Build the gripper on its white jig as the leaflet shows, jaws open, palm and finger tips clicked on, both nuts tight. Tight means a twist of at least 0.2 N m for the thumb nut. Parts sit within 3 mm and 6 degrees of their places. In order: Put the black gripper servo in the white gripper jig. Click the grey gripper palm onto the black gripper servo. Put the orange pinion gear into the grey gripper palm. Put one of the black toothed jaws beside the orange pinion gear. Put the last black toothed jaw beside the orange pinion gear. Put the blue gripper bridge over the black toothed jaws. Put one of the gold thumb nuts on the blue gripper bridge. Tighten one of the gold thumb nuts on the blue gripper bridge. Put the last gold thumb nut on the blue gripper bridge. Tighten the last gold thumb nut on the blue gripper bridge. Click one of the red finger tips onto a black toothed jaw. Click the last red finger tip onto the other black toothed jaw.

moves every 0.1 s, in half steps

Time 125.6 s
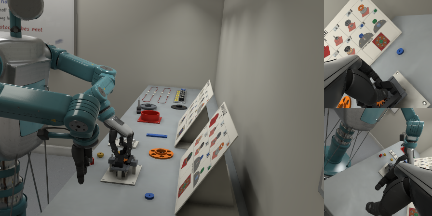C514 R452597447500600500493500600020t515522624i515572626m507543574e389541427 L470611517502600501401502516006t516467624i516438625m507455562e439557594

Lt500493498i501508498
Lt499500500i500501500
Lt500501500i500499500
Lt500501500i500498500
Lt500502500i500498500
Lt500503500i500498500
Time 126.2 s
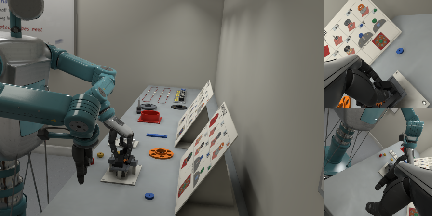C514 R452597447500600500493500600020t515522624i515572626m507543574e389541427 L470611517502600501401502516010t516470624i516435625m507455562e439557594

Lt500508500i500494500m500501504
Lm500501506
Lt499505500i499496500m500500507
Lm500500506
L500486500m500500506
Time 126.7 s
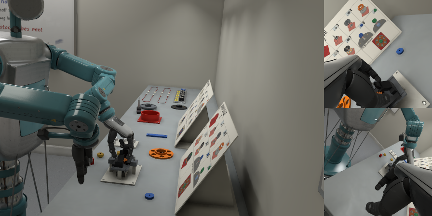C514 R452597447500600500493500600020t515522624i515572626m507543574e389541427 L470611517502600501401502516019t515477624i515429625m507456571e439557594

L500464500t500501500m500501504
L502442501m499500502e508466501
L500430500m499500501e508458501
L500440500e506466500
Lm500500501
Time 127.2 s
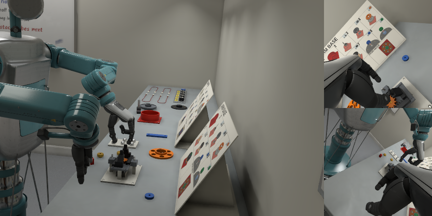C514 R452597447500600500493500600020t515522624i515572626m507543574e389541427 L470597517502600501401502516020t515478624i515429625m506457574e441550594

L500494500
hold
hold
Lt500501500i500498500
Lt500508502i500490502
Lt500520502i500478501
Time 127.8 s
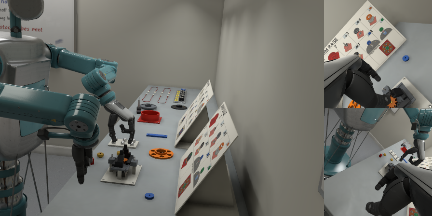C514 R452597447500600500493500600020t515522624i515572626m507543574e389541427 L470597517502600501401502516028t515482625i515423627m506457574e441549594

Lt500529500i500472499
Lt500526497i500476496
hold
hold
hold
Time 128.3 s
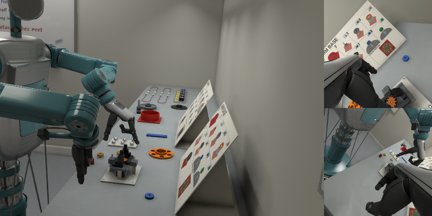C514 R452597447500600500493500600020t515522624i515572626m507543574e389541427 L470597517502600501401502516069t515512623i515398625m506457574e441549594

hold
hold
L504502525500488500500t500491501i500504500
L508504554500476500500t500485501i500510500
L514506584499466502500t500485499i500510500
L518506602499458502500t500488493i500506498e511506564
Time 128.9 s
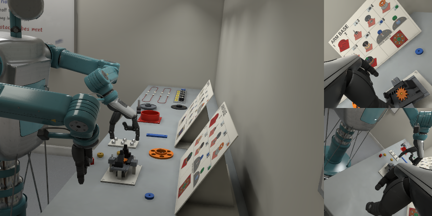C514 R452597447500600500493500600020t515522624i515572626m507543574e389541427 L472598530501600500400501497048t515496624i515410626m506457574e443551601

L520508616500452500500t500489486i500507490e508506571
L520508622500450500500t501490485i501511483e504510572
L519508624501450503500t501490489i501510484e503494575
L518510626501450503500t500494495i501509491e503472573
L520508626502448501500i500503497e501452573
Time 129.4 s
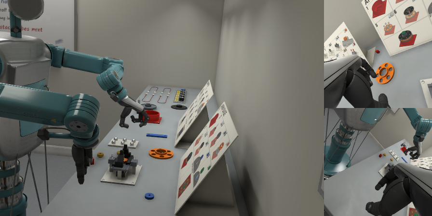C514 R452597447500600500493500600020t515522624i515572626m507543574e389541427 L477600562501600500412501453026t516482607i516425608m506457574e444550621

L521508625502448501500t500498499i500503500e496450569
L521506625500448500500t500497499i500502499m500500499e490462569
L518508626499448502500t500499499i500501500m501500500e485466565
L518508626501448503500t500498499i500503499m500500499e482478562
L521508625502450501500t501495499i501506499m500500497e481494559
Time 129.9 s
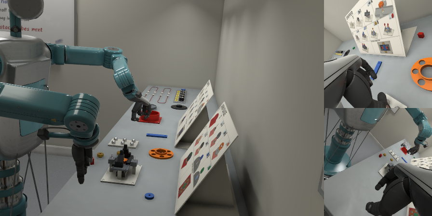C514 R452597447500600500493500600020t515522624i515572626m507543574e389541427 L482602596500600500443500418022t516479606i517428607m506456574e441540639

L519510624500450500500t500501500i500501500m499500500e480504556
L520512622500450500500t501502501i500498501m500500501e477506553
L519520618500452500500t500503501e478512543
L518534611500456500500e481518534
L513554588500464500500
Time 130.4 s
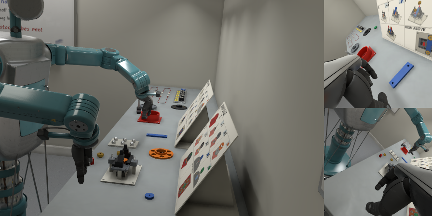C514 R452597447500600500493500600020t515522624i515572626m507543574e389541427 L487608627500600499484499401023t516480607i517427608m506456574e435542652

L510564561502476501500
L505562534502486501500
L502550513
L501530504
L499510502501500498500
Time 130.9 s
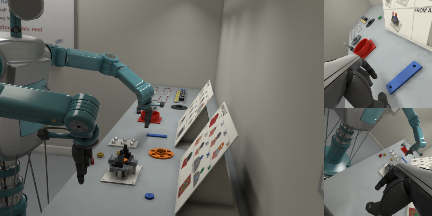C514 R452597447500600500493500600020t515522624i515572626m507543574e389541427 L488621633499600500493500400023t516480607i517427608m506456574e434549652

L500500500
hold
L502504501
L514520507
L528536512500498500500
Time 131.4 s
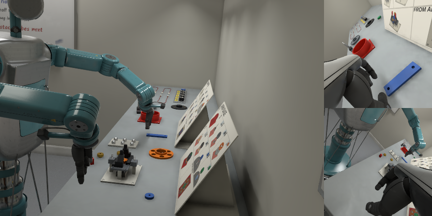C514 R452597447500600500493500600020t515522624i515572626m507543574e389541427 L490624634500600500493500400023t516480607i517427608m506456574e435550652

L523548508
L508550503
L500542500e502516488
L500530500e502508490
L500516500
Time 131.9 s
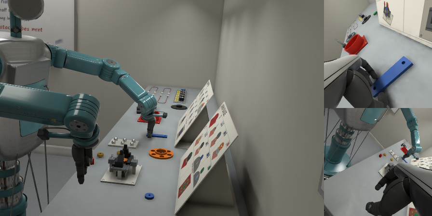C514 R452597447500600500493500600020t515522624i515572626m507543574e389541427 L492634635500600500494500400023t516480607i517427607m506456574e436556647

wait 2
Li499499500
Lt501497500i500502501
Lt501495500i500505501
hold
Li500505500
